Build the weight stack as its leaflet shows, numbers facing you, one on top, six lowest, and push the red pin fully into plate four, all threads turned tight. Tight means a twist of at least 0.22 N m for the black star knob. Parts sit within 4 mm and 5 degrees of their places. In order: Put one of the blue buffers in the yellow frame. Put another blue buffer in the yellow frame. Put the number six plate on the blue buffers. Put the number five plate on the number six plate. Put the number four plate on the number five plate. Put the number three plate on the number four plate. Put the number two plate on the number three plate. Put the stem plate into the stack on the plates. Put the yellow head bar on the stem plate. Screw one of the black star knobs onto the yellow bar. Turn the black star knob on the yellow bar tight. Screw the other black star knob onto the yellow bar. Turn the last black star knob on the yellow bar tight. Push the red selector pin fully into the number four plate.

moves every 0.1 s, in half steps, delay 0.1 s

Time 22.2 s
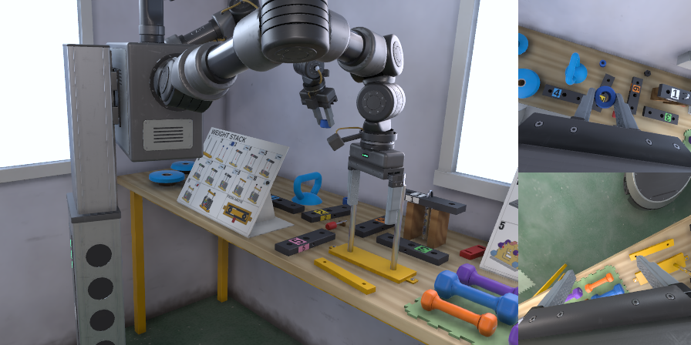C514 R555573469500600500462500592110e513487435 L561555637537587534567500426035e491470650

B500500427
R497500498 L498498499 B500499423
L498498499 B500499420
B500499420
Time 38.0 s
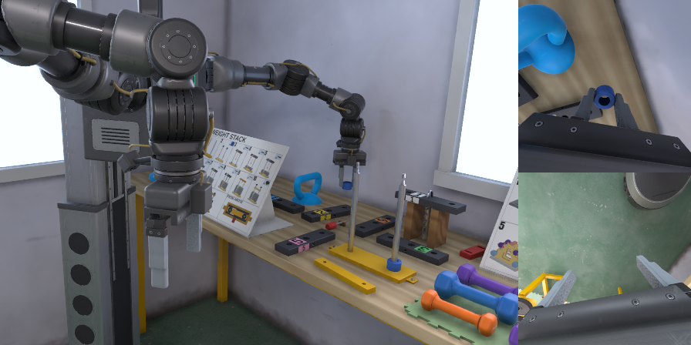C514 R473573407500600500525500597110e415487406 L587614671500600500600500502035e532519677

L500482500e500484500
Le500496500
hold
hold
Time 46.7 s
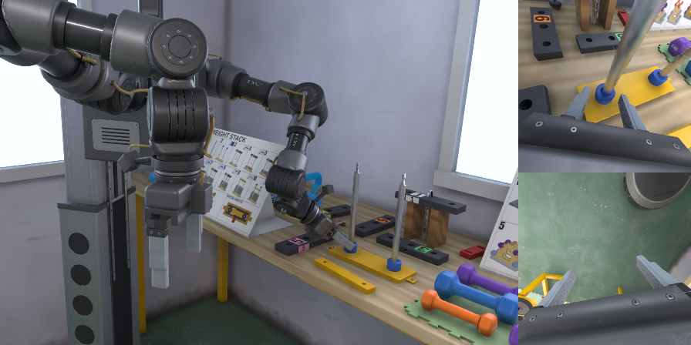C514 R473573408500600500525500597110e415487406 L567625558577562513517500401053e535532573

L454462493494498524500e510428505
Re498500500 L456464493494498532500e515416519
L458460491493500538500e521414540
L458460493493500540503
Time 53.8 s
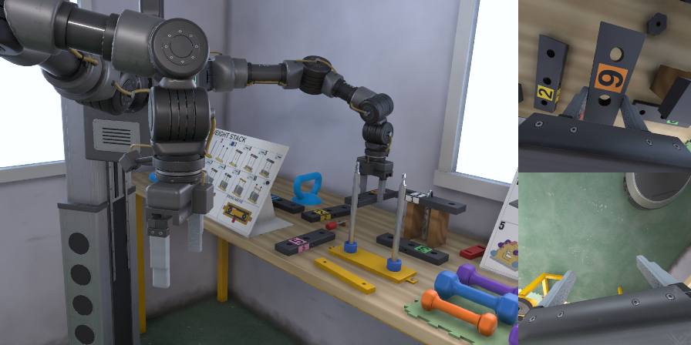C514 R474573408500600500525500597110e415487406 L596611618500600500564500423056e547515644

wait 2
L496486500
L496486498
L496486498
hold
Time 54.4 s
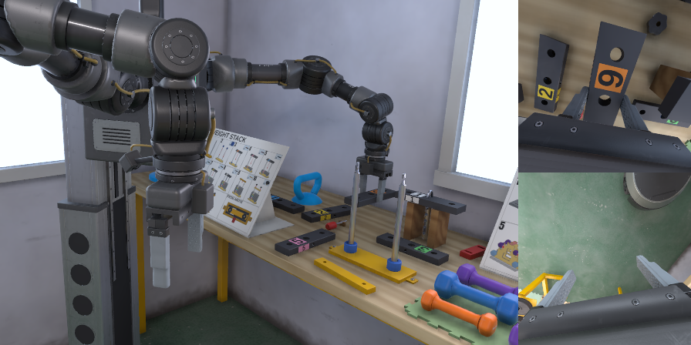C514 R474573408500600500525500597110e415487406 L596611618500600500564500423056e547515645

hold
L498488500
L496482496500496500500
L495474490500492500500
L494456476500482500500
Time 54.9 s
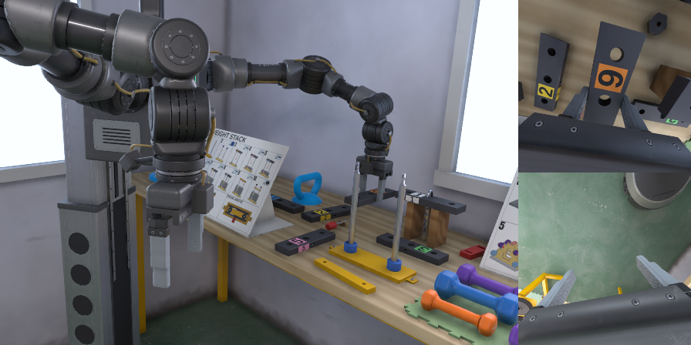C514 R474573408500600500525500597110e415487406 L596610617500600500566500425056e547515645

L491436461500470500500
L488414443500460498500
L484402435500452498500e502444474
L485394431500450500500e498424464
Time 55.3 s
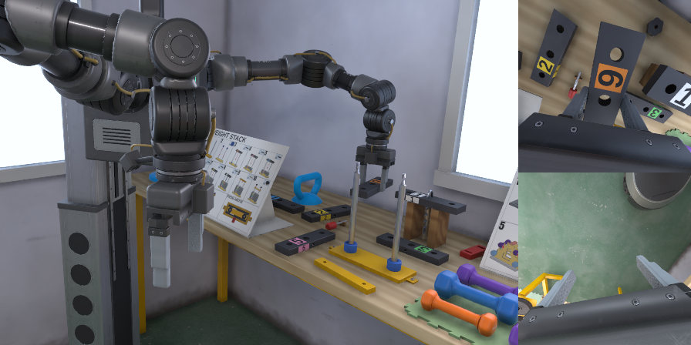C514 R474573408500600500525500597110e415487406 L594598608500600500582500443056e547510643

L483394431500448500500e497422456
L483396429500448500500e491420451
L483398427498448500500e488418447
L483402425500448500500e484422439
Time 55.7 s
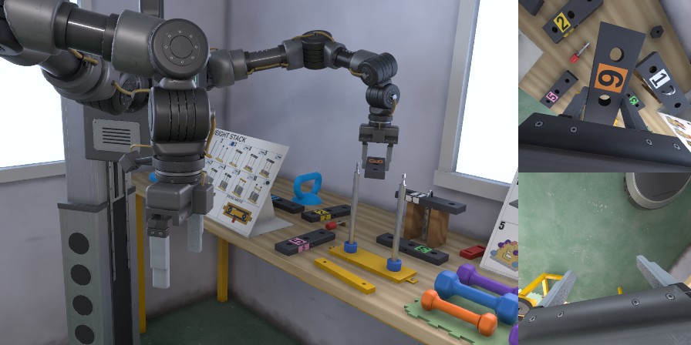C514 R474574408500600500525500597110e415487406 L591578594500600500598500479056e546495634

L483414421500448500500e486440435
L482428415500450500500e487454427
L480440410500454498500e485460427
L480452406500454498500e481464421
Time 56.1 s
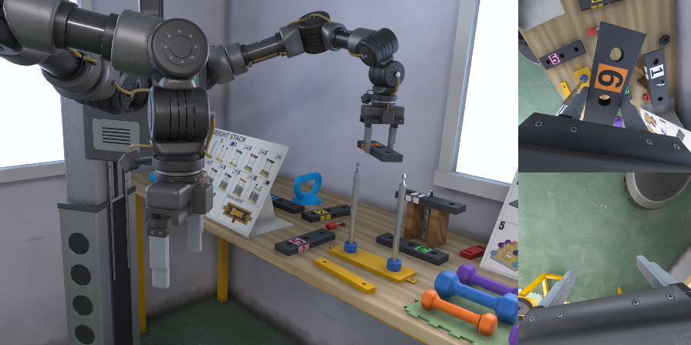C514 R474574408500600500525500597110e415487406 L588564577500600500599500516056e544483621

L478462406498454500500e483478421
L480476412500458500500e485494423
L481486421500462500500e485496429
L484498433500468498500e488502439
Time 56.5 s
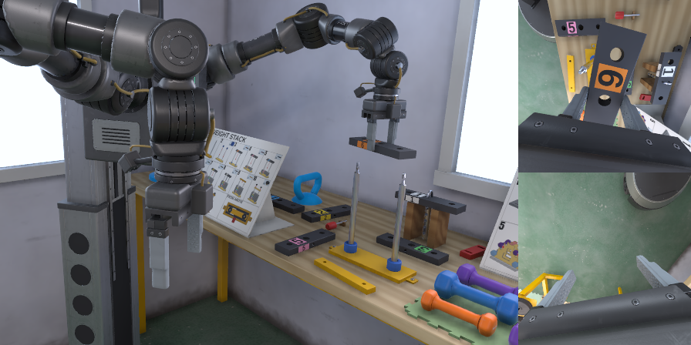C514 R473574407500600500525500597110e415487406 L584559558500600500588500547056e540479605

L486506447500474498500e493512453
L489514459498482500500e498520466
L492520471498486500500e502520476
L495522484500492500500e501516486
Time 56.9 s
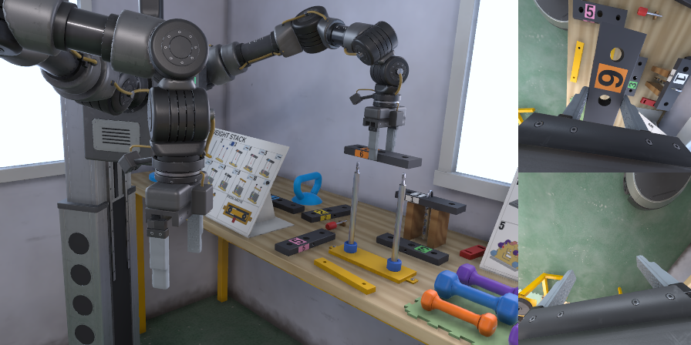C514 R473574407500600500525500597110e415487406 L581563547500600500578500562056e539482594

L495522492e502514494
L496518500e504512500
L496514502e506514504
L498506502e504508502
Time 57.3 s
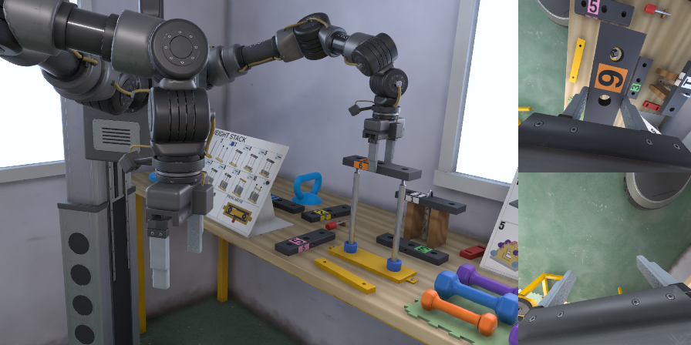C514 R474574407500600500525500597110e415487406 L581569545500600500577500564056e540487592

L498500502e502504502
Le500500502
L496490500e496492500
Le496492500
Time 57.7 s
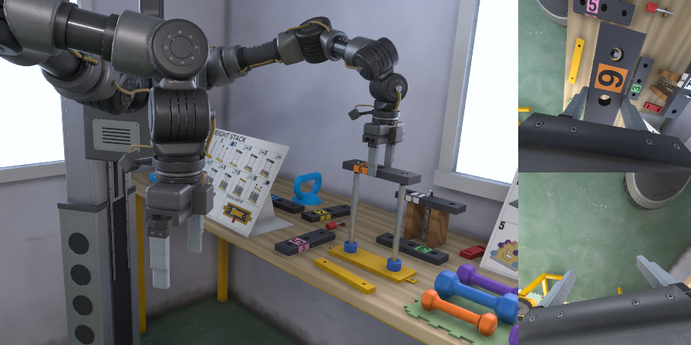C514 R474574407500600500525500597110e415487406 L581572545500600500577500564056e541489592

hold
hold
hold
L498490502500498500500
hold
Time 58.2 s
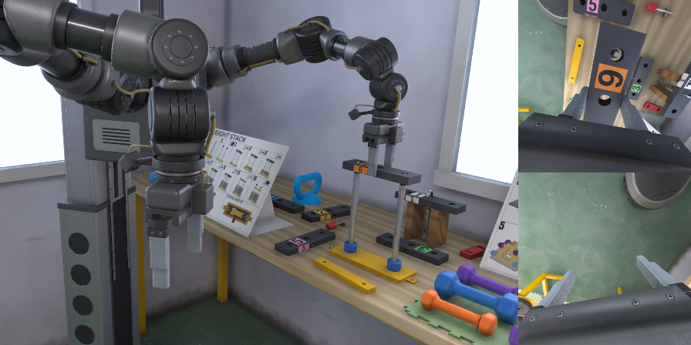C514 R474574407500600500525500597110e415487406 L581571545500600500577500564056e541489592

L496492502
L496496500500500498500
L496506502
L496516502
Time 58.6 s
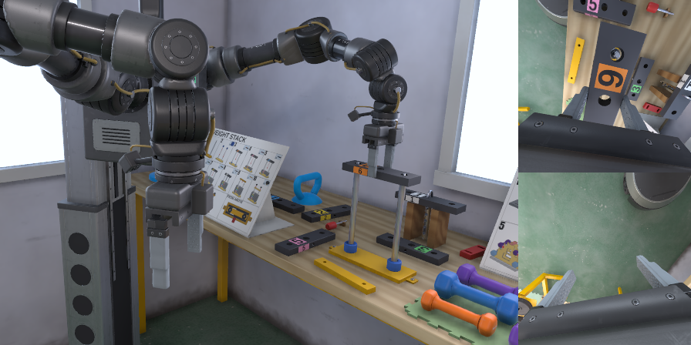C514 R474574407500600500525500597110e415487406 L581573545501600500576500565056e541489592

L496534502e508522505
L498554502e508532499
L498570500502500496500e509542493
L498580502507500492500e507552484
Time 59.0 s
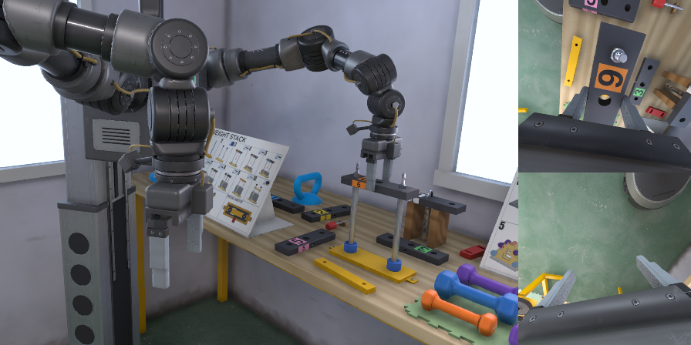C514 R474574407500600500525500597110e415487406 L581584545501600500576500565056e543495593

L498584502507500492500e505556482
L498586502504500494500e501556480
L498586502e499554482
L498586502502500498500
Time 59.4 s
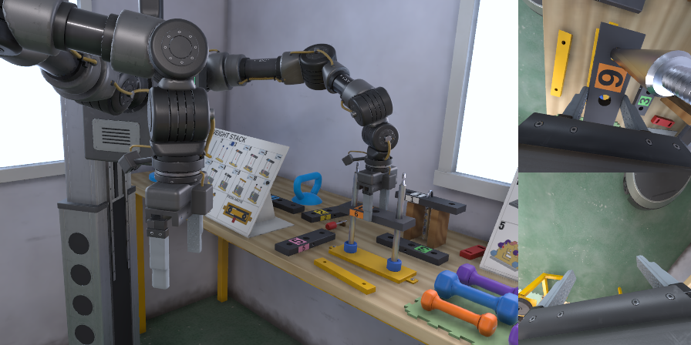C514 R473574407500600500525500597110e415487406 L581604545505600504576494565056e544507590

L498576500
L498566502e495564492
L500540500
L498520502
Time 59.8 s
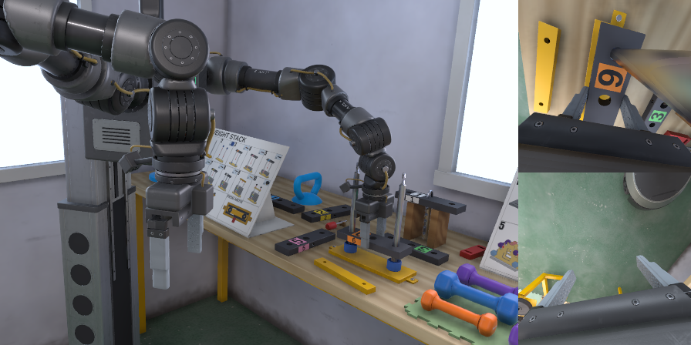C514 R474574407500600500525500597110e415487406 L581621545505600504576493565056e543521586

L498502500
L498496502
hold
hold
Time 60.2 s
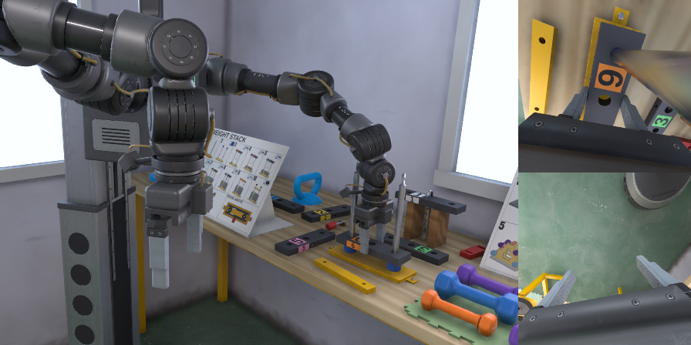C514 R473574407500600500525500597110e415487406 L581624545505600505576493565056e542525585

L498490500500500500500
hold
hold
hold
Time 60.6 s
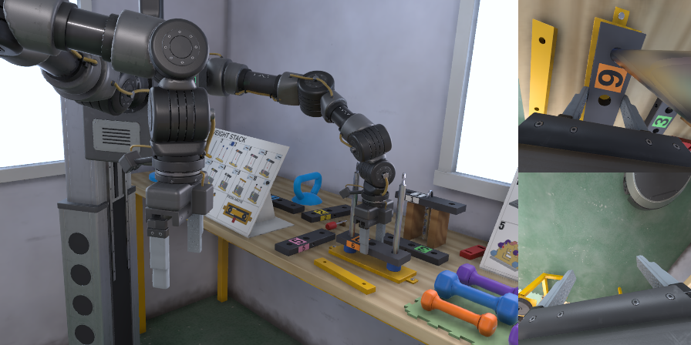C514 R474574407500600500525500597110e415487406 L581624545505600505576494565056e542525585

L500498500500500500516
hold
hold
hold
L498502502
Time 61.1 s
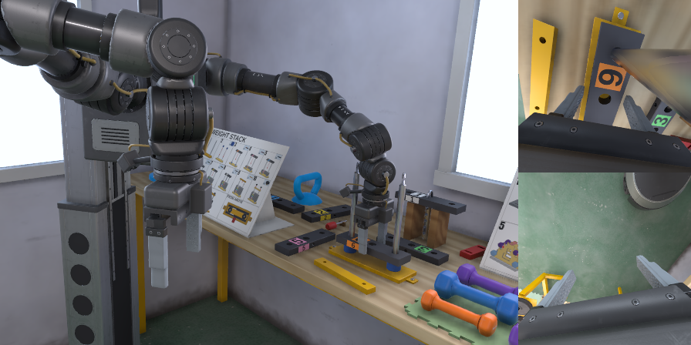C514 R473573407500600500525500597110e415487406 L581623545505600504576494565072e542525585

L498494502500500498500
L500480500
L500458500
L500436500
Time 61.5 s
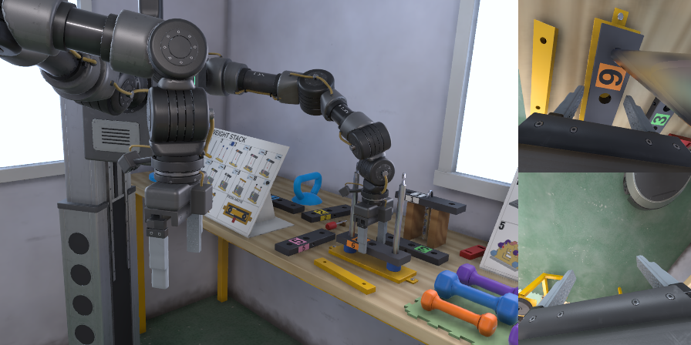C514 R473574407500600500525500597110e415487406 L581622545506600504576493565072e542524586

L500412500
L498396502
L498388502498500502500e501416520
L498390502496502504500
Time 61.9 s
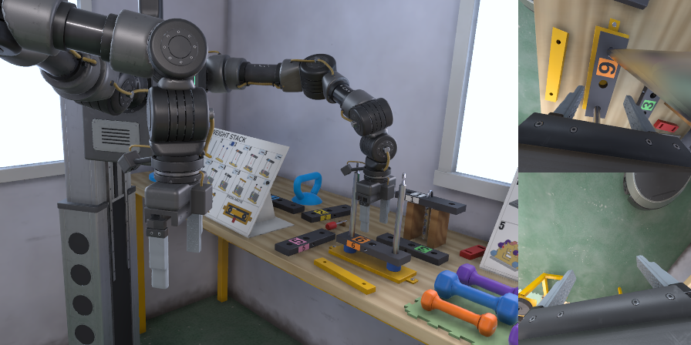C514 R473574407500600500525500597110e415487406 L581605545506600504576493565072e544512589

L492390505495508508500
L485390509493516510503
L473398518496526506500
L464404528498536504500e485410547
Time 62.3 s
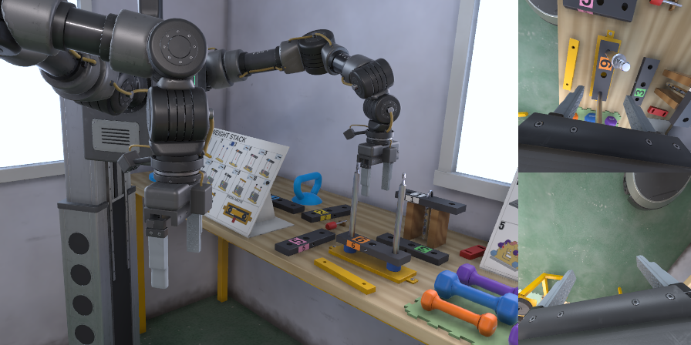C514 R473574407500600500525500597110e415487406 L579581546502600500580498560072e543495595

L451418537500540502500e478408553
L441430542502542502500
L429450549502542502500
L424466557500542502500
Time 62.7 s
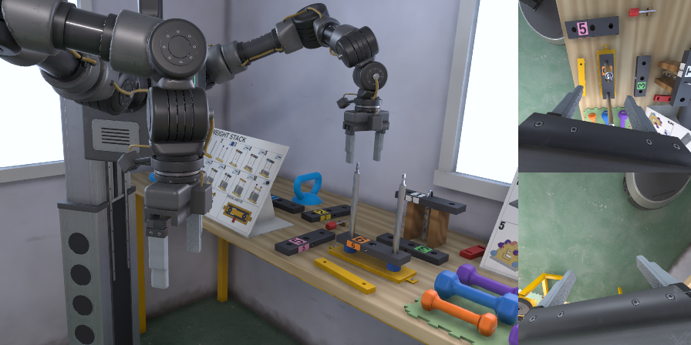C514 R473574407500600500525500597110e415487406 L569564553501600500593499536075e540478607

L424488559500542500503
L426506557500542500500
L435530546500542502500
L447552537502544502500e506514532
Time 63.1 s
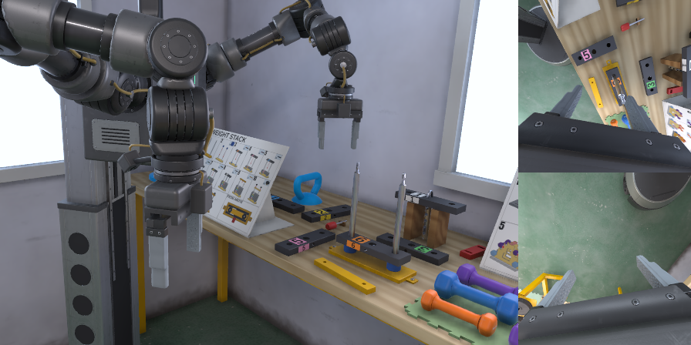C514 R473573408500600500525500597110e415487406 L554560565501600499600499506078e538472623

L462576526502542502500
L475592518500542502500
L483604515500542502500
L485608513500542500500
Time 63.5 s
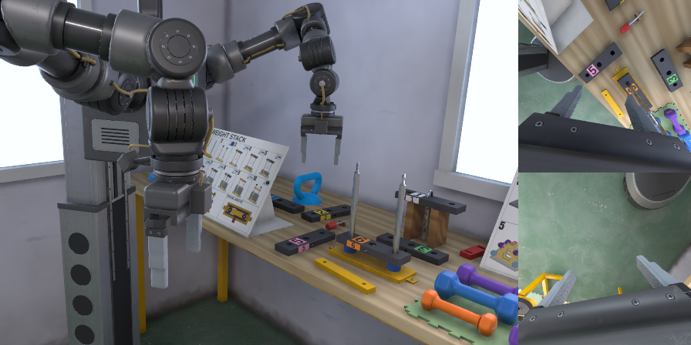C514 R473574407500600500525500597110e415487406 L545574571500600500597500475078e541478628

L485606511500540500500e525568488
L485598509500536500500e519562485
L485592509500534500500
L487588509500534498500
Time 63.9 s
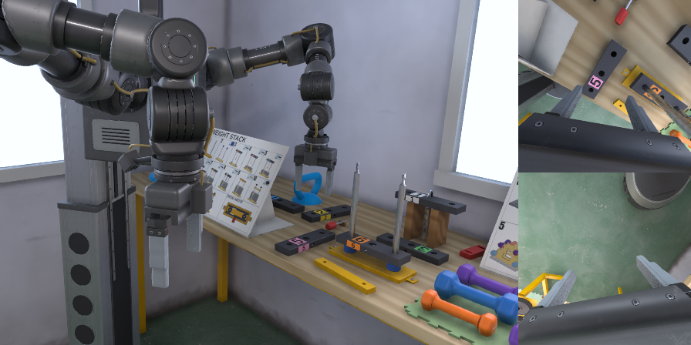C514 R473573408500600500525500597110e415487406 L542597574500600500586500448078e547493625

L491578509500530498500
L491566507500526500500e510568505
L494550506500520500500
L494536504500514500500
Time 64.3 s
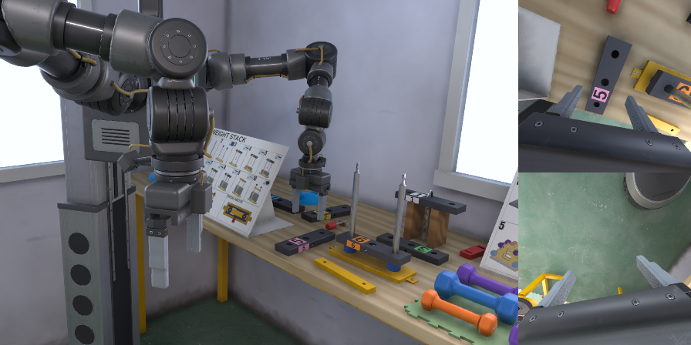C514 R473573407500600500525500597110e415487406 L540613576500600500572500431078e549507624

L496524502500508500500
L498512500500504500500
L500506500
hold
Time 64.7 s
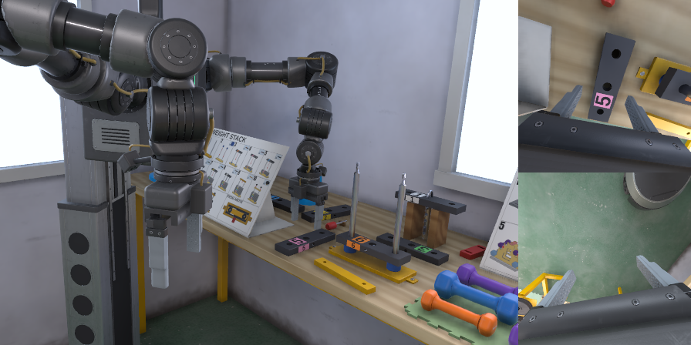C514 R473573407500600500525500597110e415487406 L539619576500600500567500425078e550512624

hold
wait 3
L500500502
L502502502
hold
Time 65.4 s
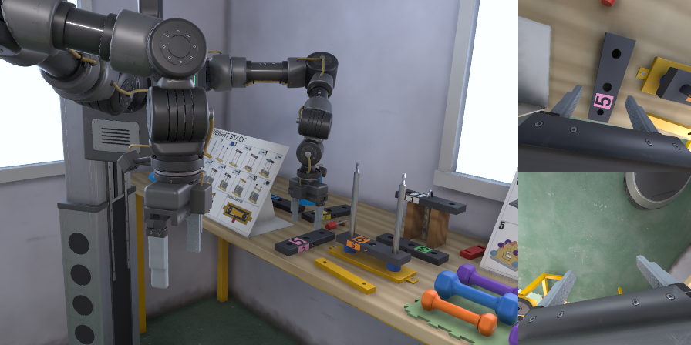C514 R473573407500600500525500597110e415487406 L539619576500600500567500425078e550513624

hold
hold
L498506500
L498516500498502500500
L500532502
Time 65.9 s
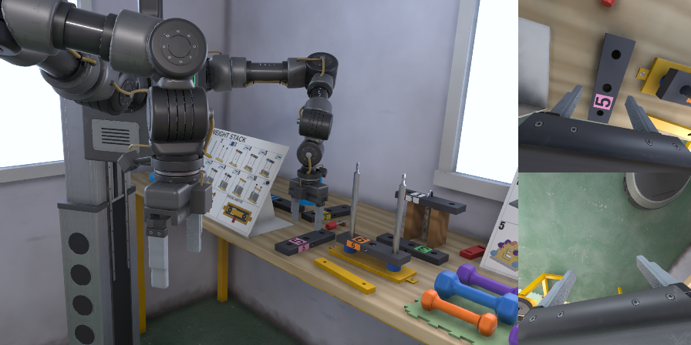C514 R473573407500600500525500597110e415487406 L540620576500600500567500425078e550513624

Re502500500 L502542502e500544504
L500546500500500498500e498558504
L500544500
L500534500
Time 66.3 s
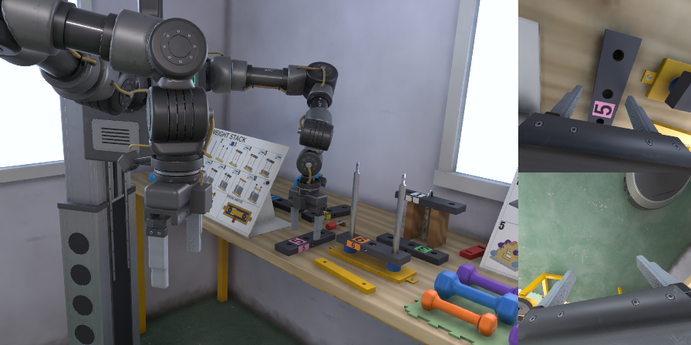C514 R473573407500600500525500597110e415487406 L540628576500600500566500425078e550522624

L500522500500500500460
L498510500500500500460
L498504500500500500460
hold
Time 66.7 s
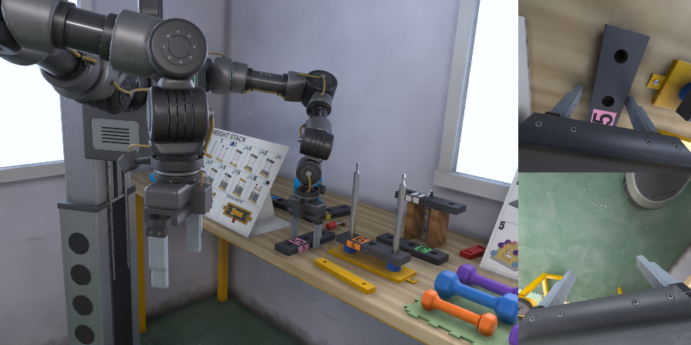C514 R473574407500600500525500597110e415487406 L539633576500600500566500425078e549527624

L500500504500500500460
L498500506500500500490
L498500504500500500490
L498494504500500500490
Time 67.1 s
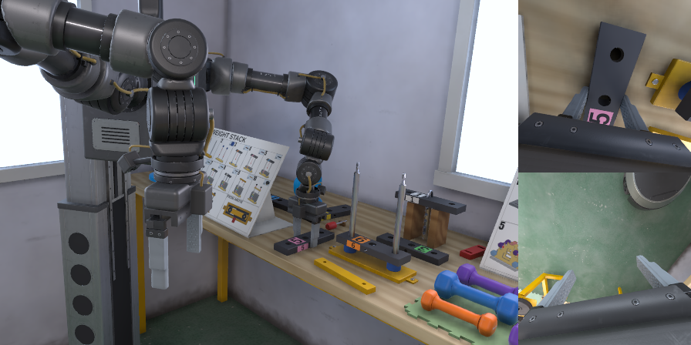C514 R473574407500600500525500597110e415487406 L540633576500600500566499425056e549527624

L498488504
L500474502
L500458498
L500440498
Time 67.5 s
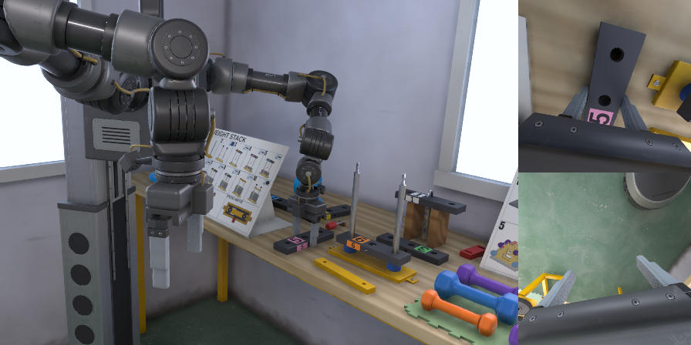C514 R474574408500600500525500597110e415487406 L540632577500600500566500425056e549526625

L498422498
L500418500
L500424500500500500500
L500442500
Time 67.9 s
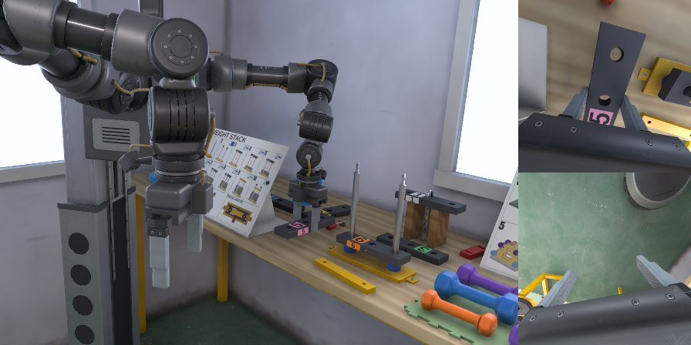C514 R473573407500600500525500597110e415487406 L540620576500600500566499425056e550516627

L500454498e498458502
L498470498
L498480500
hold
